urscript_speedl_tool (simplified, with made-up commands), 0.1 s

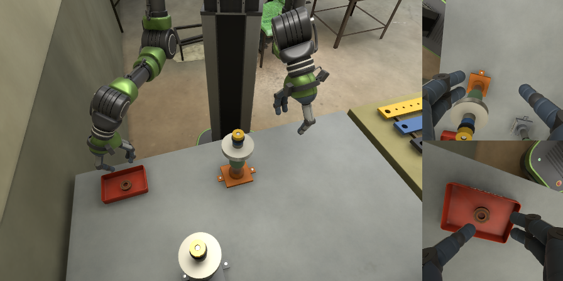R -334 665 447, 3 100 3, 78 -4 62, 44, tips 0 -31 146, 12 30 147, -12 30 147. L 192 513 471, 0 100 0, 42 -1 -91, 70, tips 0 43 145, 12 -43 147, -12 -43 146. Base. Camera 776, -4 78 62, 100 6 0

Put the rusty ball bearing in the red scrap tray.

halt
